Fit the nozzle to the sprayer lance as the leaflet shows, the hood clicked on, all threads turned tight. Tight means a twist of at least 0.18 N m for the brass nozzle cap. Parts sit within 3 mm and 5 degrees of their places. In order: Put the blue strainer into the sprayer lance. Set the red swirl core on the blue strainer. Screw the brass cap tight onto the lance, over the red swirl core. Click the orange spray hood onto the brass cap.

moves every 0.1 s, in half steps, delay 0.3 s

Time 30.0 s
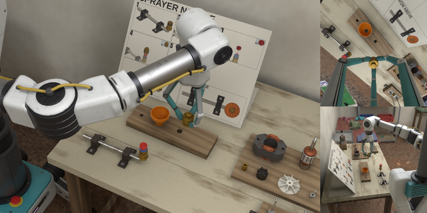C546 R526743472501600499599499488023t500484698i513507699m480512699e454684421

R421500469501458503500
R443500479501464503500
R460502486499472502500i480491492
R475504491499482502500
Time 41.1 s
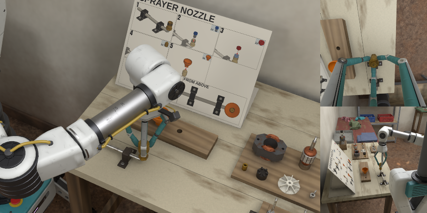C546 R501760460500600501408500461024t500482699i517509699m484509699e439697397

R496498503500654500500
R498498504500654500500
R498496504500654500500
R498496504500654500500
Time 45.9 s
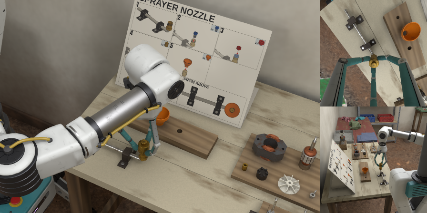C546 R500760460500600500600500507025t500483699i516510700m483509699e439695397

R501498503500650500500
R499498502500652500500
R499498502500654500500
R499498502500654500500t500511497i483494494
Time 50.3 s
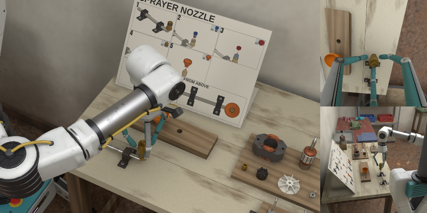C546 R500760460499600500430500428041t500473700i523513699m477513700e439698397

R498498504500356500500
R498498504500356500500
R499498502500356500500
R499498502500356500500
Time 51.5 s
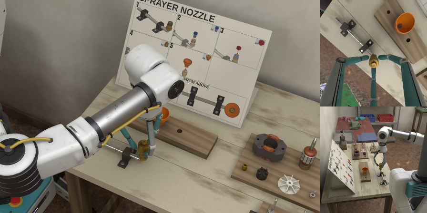C546 R500760460500600500600500491032t500477700i520512699m481511700e439696397

Rt500506498i493495498m509495497
Rt500511496i487492495m516491494
R499498502500506500500i486492495
R499498502500546500500t500511496i486492495m516491494
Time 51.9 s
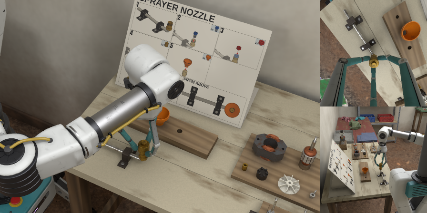C546 R500760460500600500600500505028t500481700i517511700m481510700e439696397

R499498502500590500500
R500498504498626499500m515490495
R500498504498642499500i485494495m514489495
R500498504500650500500
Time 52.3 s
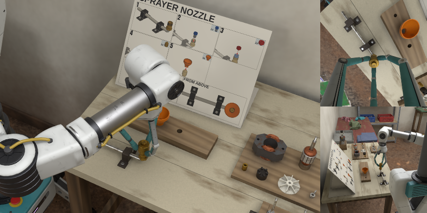C546 R500760460500600500600500495025t500482699i517509699m484510699e439696396

R499498502500652500500
R499498502500652500500e498500499
R499498502500652500500
R499496502500654500500
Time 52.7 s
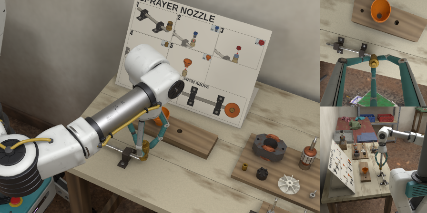C546 R500760460500600499569500428025t500482699i517509699m483509699e439696397

R499498502500654500500
R499498502500654500500
R497498501500654500500
R497498501500654500500
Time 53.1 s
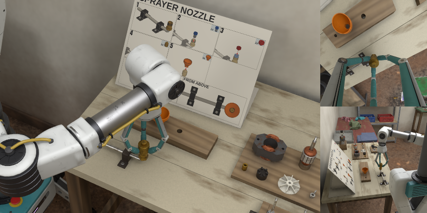C546 R501760460500600500495500400025t500482699i517509699m483509699e439696397

R497498501500654500500i484495495
R496498503500654500500t500512496i483495494
R496498503500652500500t500514496i481493494m517489494
R496498503500652500500t500516495i479492492m519488492
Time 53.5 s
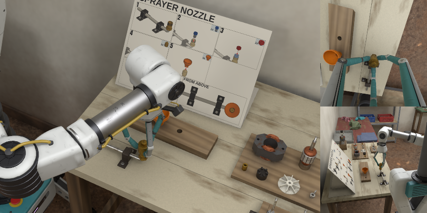C546 R501760460500600500430500429025t500482699i517509699m483509699e439697397

R498498504500652500500m520488492
R498498504502654501500
R498496504502654501500
R498496504500654500500t500511497i486495496m514491495
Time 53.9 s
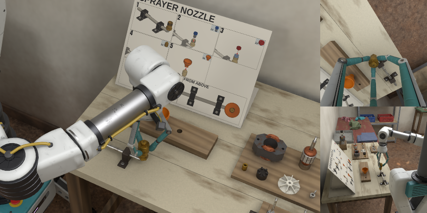C546 R501760460500600500400500503024t500482699i516509699m483509699e439699397

R498496504499654502500t500513497i484494495m517490494
R498498504499654502500t500511497i486495496m515491495
R498498504500654500500
R498498504500652500500i485494495
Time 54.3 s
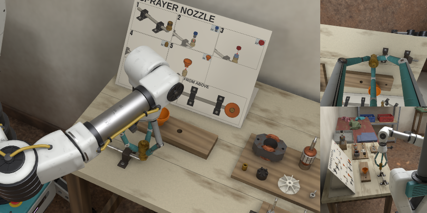C546 R501760460500600501434500575024t500482699i516509699m483509699e438700396

R498498504500644500500t500508497i489496496m511493496
Rt500503499i496498499m504498499
R498498504500536500500t500499500i501500500m499500500
R498498504500462500500t500499500i501501500m499500500
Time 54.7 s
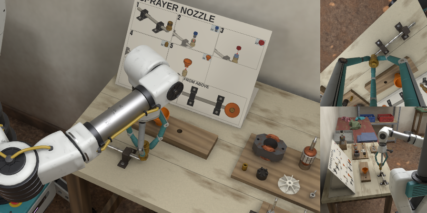C546 R500760460501600500521500598025t500482699i516510699m483509700e439701397

R498498504500406500500t500498500i501501500m498501500
R499498502500372500500t500498500i502502500
R501496503500356500500t500494500i505503500m496503500
R501498503500350500500
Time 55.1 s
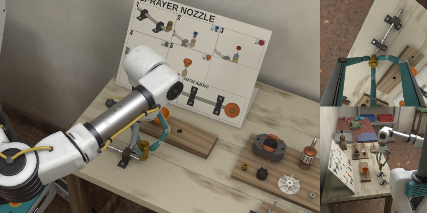C546 R500760460500600500537500593029t500480699i517510699m481510700e439702397

R499498502500348500500
R499498502501348498500
R499498502501346498500i501500500
R499498502499346497500
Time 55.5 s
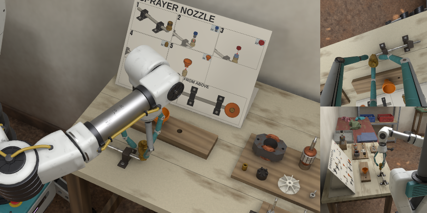C546 R500760460500600501463499593039t500474699i522513699m477512700e439701397

R498498504498346499500
R498498504498346499500
R498498504500346500500
R499498502500348500500
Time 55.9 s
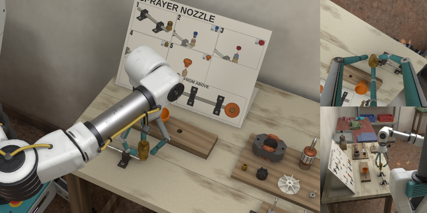C546 R500760460500600501407500536040t500473699i523513699m476513700e439700397

R499498502500348500500
R501498503500348500500
R500498504500346500500
R501498503500346500500
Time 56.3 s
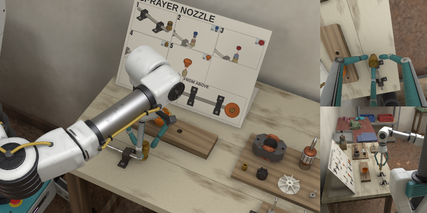C546 R500760460499600500410499456040t500473699i523513699m476513700e439699397

R499498502501346498500
R499498502501346498500
R496498503500346500500
R498496504500346500500
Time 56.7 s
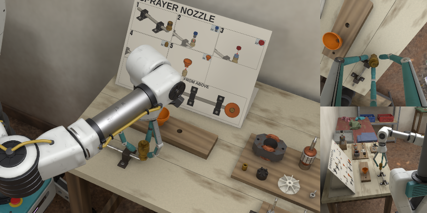C546 R501760460499600500472500404040t500473699i523513699m476513700e439697397

R498496504500346500500
R499496502500346500500
R499498502500348500500
R499498502500348500500
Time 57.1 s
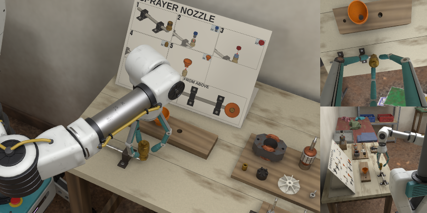C546 R500760460500600500552500414040t500473699i523513699m476513700e439697397

R498498504500350500500t500502500i498499500m504499499
R499498502500370500500t500504500i496498500m506498499
R499498502500396500500m505498500
R499498502500434500500t500504500i496498500m504498500
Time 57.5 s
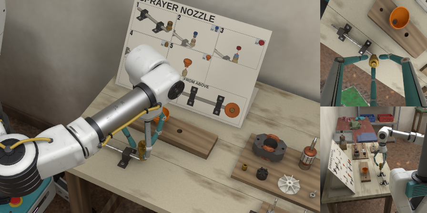C546 R500760460500600500598500479040t500474699i523513699m477513700e439696397

Rt500504500i496498500m504498500
Rt500504500m501500500
Rt500504500i501500500m499500500
Rt500502500i497498499m505497499
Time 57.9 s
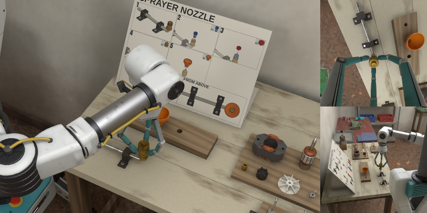C546 R500760460500600500595500532030t500479699i518511699m482511700e439695397

Rt500507498i489493497m513493496
R500498504498506499500t500507497i488493496m514492495
R498498504498544499500t500511496i485491495m516491494
R498498504500590500500t500513495i482490493m519489492
R498498504500626500500t500514495i481490493m520488492
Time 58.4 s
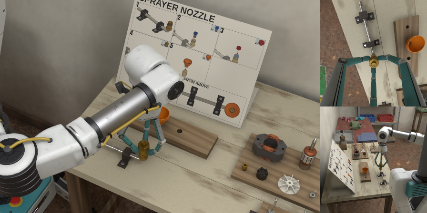C546 R500760460500600500593500536026t500481699i517510699m483510700e439695397

R498498504500644500500i480491493m520487492
R498498504500650500500m519486492
R499498502500654500500t500513496e497500496
R499498502500654500500
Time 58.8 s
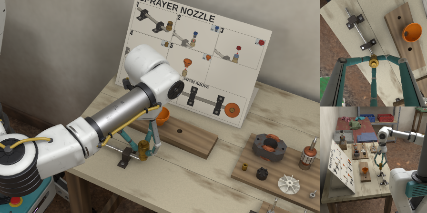C546 R500760460500600500600500500024t500482698i517509699m484511699e439696397

R499498502500654500500
R499498502500654500500
R499498502500654500500
R499498502500654500500
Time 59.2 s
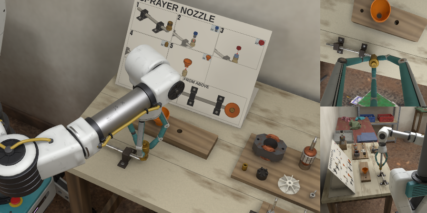C546 R500760460500600500569500428024t500482698i516509699m484510699e439696397

R499498502500654500500i479492492
R497498501500654500500
R497498501500654500500
R496498503499654502500t500515495i479491492m520485491
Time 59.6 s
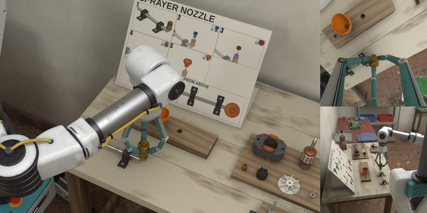C546 R501760460500600500494500400024t500482698i516509699m484510699e439697397

R496498503499654502500t500517494i476489491m523484490
R496498503500654500500t500520493i473488489m526483488
R498498504500654500500t500521493i472487489m527482488
R498498504500654500500
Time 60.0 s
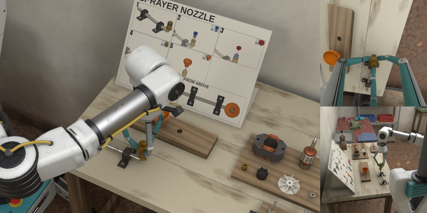C546 R501760460500600500422500437024t500482698i516509699m484509699e439698397

R498498504500652500500i473488489
R498498504500642500500
R498498504500628500500t500514496i481492493m519487492
R498498504500614500500
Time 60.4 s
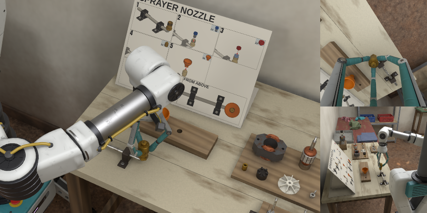C546 R501760460500600501401500515024t500482698i515509699m483509699e439699397

R498498504500602500500
R498498504500590500500i481493493
R498498504500582500500t500517495i478492492m522485491
R498498504500574500500t500519494i474491490m524482489
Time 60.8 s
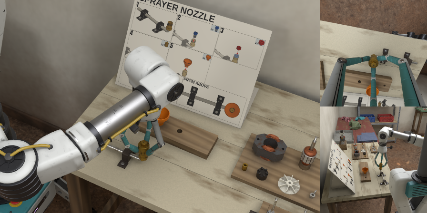C546 R500761460500600501430500572024t500482698i515509699m483509699e439700397

R498498504500568500500t500521493i470491489m526481488
R498498504500564500500m526480488
R498498504500560500500m525479488
R498498504500554500500i469494489m524477488
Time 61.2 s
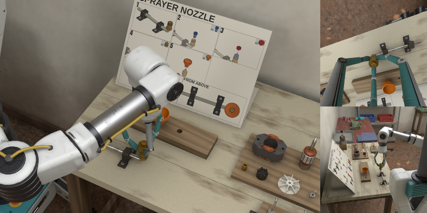C546 R501761460501600500477500597024t500482698i517507699m484510699e439701397

R497498505500550500500i468495488m523476488
R500496504500542500500i469498489m523474488
R501496503500536500500i468500489m522472487
R501496503500524500500
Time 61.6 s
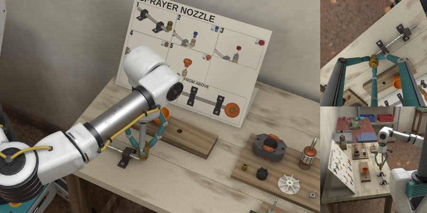C546 R500761460501600500509500600023t500482698i517504698m485512699e439701397

Ri468503490m521470487
Rm520469487
R501498503500504500500i468505490m520468487
hold
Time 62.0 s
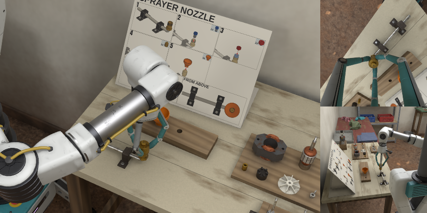C546 R500761460501600500529500596023t500483698i516503698m486514699e439702397

Ri468506490m520467486
Rt500515495i478498493m520481491
Rt500505498i492501498m506492497
R503496504t500499500i501500500m501501500
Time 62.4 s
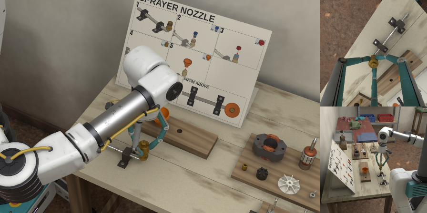C546 R500761460501600500531500595023t500483698i516504698m484512699e439702397

R501496503500502500500t500499500i501501500m499501500
R501494503t500498500i501502500m499501500
R498490504t500498500m498501500
R498484504t500495500i504505500m495502500
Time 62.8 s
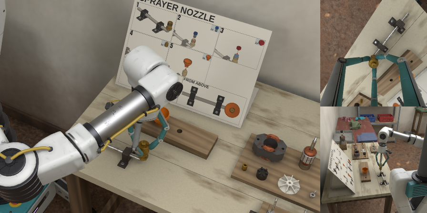C546 R500761460501600500531500595025t500482698i517503698m484512700e439702397

R498476504t500489501i510511501m490504500
R498466504t500484501i514513501m486505500
R500450504500494500500t500486501i512510501m487505500
R503438515500488500500e510448507
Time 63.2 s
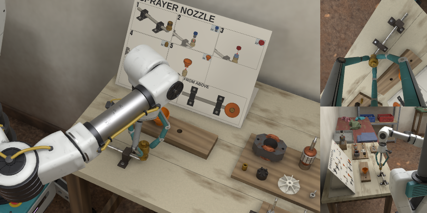C546 R500760460501600500532499595030t500479698i520505699m482514700e439701397

R517438550500478500500t500497500e529434531
R528448587500472500500i501501500
R540466621499466502500
R544484634497464501500
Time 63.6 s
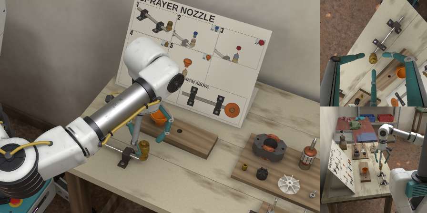C546 R501753461501600501530499595066t500461700i535519700m466520700e440698397

R543498632498464499500
R537510619498464499500
R529522595501464498500
R522530570501464498500
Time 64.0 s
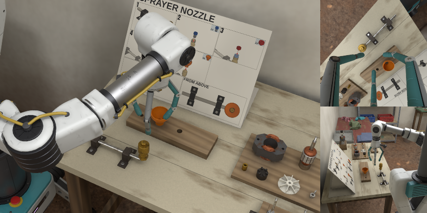C546 R506747476500600500514500599068t500460700i535520700m465521700e449690410

R512532545501468498500
R505530525501474498500
R502522513
R501516507
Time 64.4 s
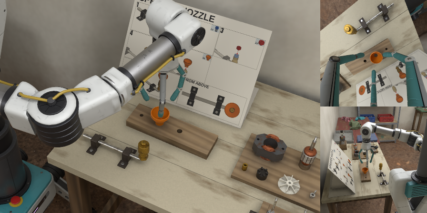C546 R511750492500600500494500600068t500460700i535520700m465521700e456690423

R500508504
hold
hold
hold
